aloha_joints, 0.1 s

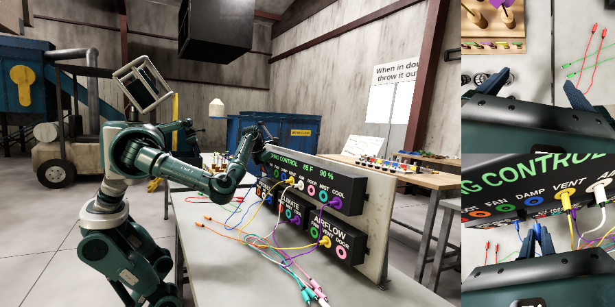R joints 67 31 -42 95 46 -103 40, 591 -200 228, 51 1 -86, 0 -100 -1, 13. L joints -30 89 48 121 92 -85 16, 396 386 224, 36 -9 -93, -25 -97 0, 110. Torso joints 335. Base. Camera 77 -1038 469, 35 92 -16, 94 -35 5
[-0.518, 1.548, 0.836, 2.117, 1.610, -1.486, 0.283, 1.00, 1.172, 0.538, -0.731, 1.660, 0.810, -1.794, 0.695, 0.12, 0.335, 0.000, 0.000, 0.000]

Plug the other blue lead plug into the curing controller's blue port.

[-0.518, 1.547, 0.835, 2.117, 1.610, -1.486, 0.283, 1.00, 1.184, 0.520, -0.745, 1.587, 0.789, -1.749, 0.662, 0.00, 0.335, 0.000, 0.000, 0.000]
